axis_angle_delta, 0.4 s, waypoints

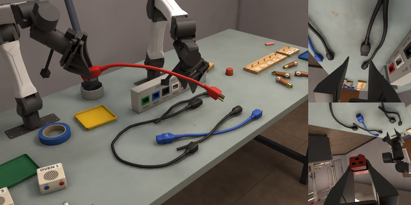R 354 -182 286, 53 65 -55, -75 66 5, 33. L 387 210 110, 5 41 -91, -100 7 -2, 47. Camera 1220 -617 713, -68 54 -49, 63 78 -3

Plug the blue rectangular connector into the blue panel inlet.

right position: -2.3 0.3 0.8; rotation: 0.47 0.61 -0.63 24.7; gripper: 2.4
left position: 4.1 -8.2 0.3; rotation: -0.28 -0.17 -0.95 16.8; gripper: 5.0
